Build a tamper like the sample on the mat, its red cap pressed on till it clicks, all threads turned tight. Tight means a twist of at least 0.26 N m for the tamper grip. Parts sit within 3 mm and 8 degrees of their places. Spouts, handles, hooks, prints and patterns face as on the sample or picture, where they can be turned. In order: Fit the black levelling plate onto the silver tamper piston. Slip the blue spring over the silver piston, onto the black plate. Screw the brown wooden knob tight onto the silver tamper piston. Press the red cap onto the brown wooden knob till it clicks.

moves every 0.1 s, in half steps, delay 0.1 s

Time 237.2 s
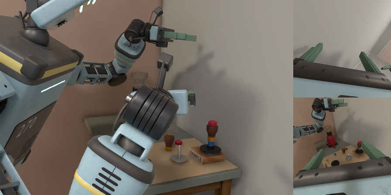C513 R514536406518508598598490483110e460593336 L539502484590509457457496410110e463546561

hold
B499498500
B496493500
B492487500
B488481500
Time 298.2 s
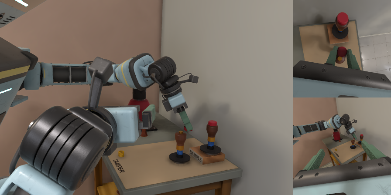C513 R491536370518508598598490483110e437593300 L539577462545589501503500400028e455540510

L500502500
hold
hold
L487498501
L475498501
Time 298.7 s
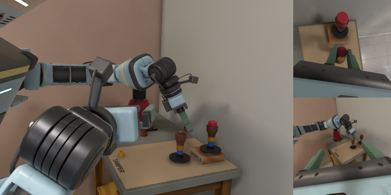C513 R491536370518508598598490483110e437593300 L537577462545589501503500400028e455540511

L475498503
L479502502
L488508499
L496512501
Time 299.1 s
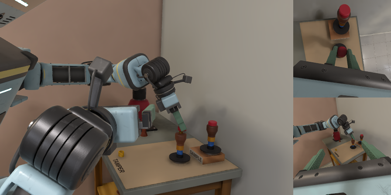C513 R491536370518508598598490483110e437593300 L533578462545589501503500400028e453540513

L500512500
L500512500
hold
hold
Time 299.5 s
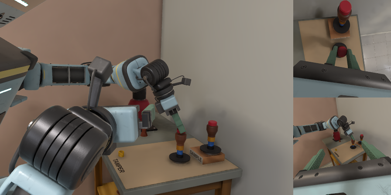C513 R491536370518508598598489483110e437593300 L533580462545589501503500400028e452541514

hold
L502502500
hold
L502506500
L502508500
L502514500
L502518500
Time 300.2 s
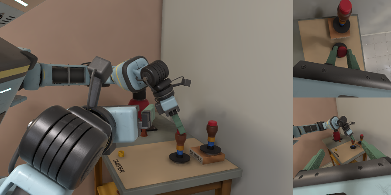C513 R490536370518508598598489483110e437593300 L533580462546589501503500400028e452542514

L502522500
L502526500
L502532500
L502536500
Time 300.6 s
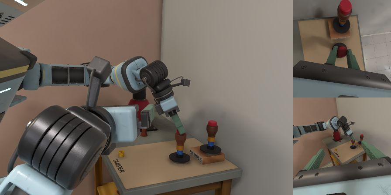C513 R490536370518508598598489483110e437593300 L533580462547588501503500400028e452542514

L502540500501502504500
L502544500
L502550502
L502554502
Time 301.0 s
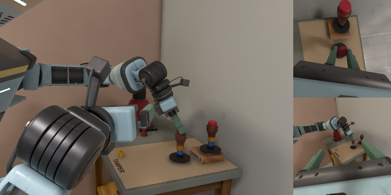C513 R490536370518508598598489483110e437593300 L533580462548588501502500400028e452542514

L504504501499500504500
hold
hold
hold
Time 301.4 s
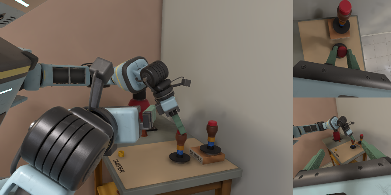C513 R491536370518508598598490483110e437593300 L533580462546589501502500400028e452542514

hold
R502502500
L500504500501500504500
L500500500
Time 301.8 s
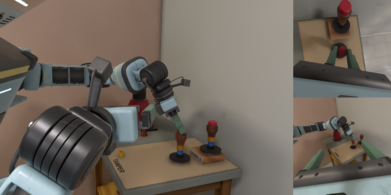C513 R491536370518508598598489483110e437593300 L533580462546589501502501400028e452542514

L500498500
hold
L500498500500500502500
hold
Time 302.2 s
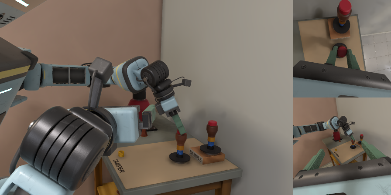C513 R491536370518508598598490483110e437593300 L533580462545589501502501400028e452542513

hold
L498502500
L498506500500500500513
hold
hold
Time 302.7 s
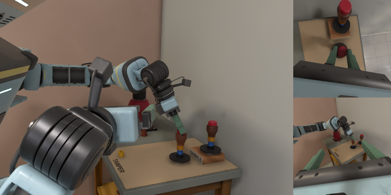C513 R491536370518508598598489483110e437593300 L533581462546589502502501400037e452542514

hold
L500498500500500500519
L500488500
L498472500
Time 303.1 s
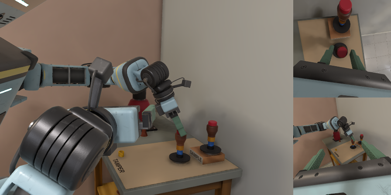C513 R491536370518508598598490483110e437593300 L533580462545589502502501400060e452542513

L490448500
L480430500500500502525
L465424499
L457432499500500500500
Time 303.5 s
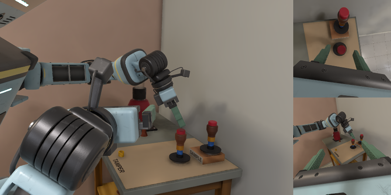C513 R491536370518508598598490483110e437593300 L530568462545589501502500400082e452536515

L465452499
L478472499
L490490500
hold
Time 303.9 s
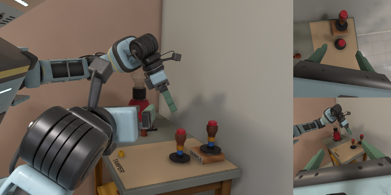C513 R491536370518508598598490483110e437593300 L523559462545589502502501400085e450534516

hold
hold
hold
hold
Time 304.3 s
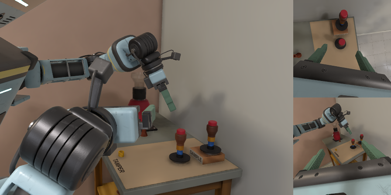C513 R491536370518508598598490483110e437593300 L523558462545589502502501400085e450534516

hold
hold
hold
hold
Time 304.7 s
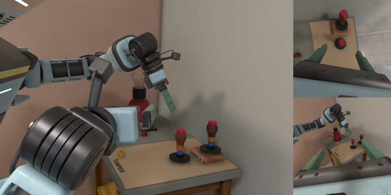C513 R491536370518508598598490483110e437593300 L523558462545589501502501400085e450534516

done
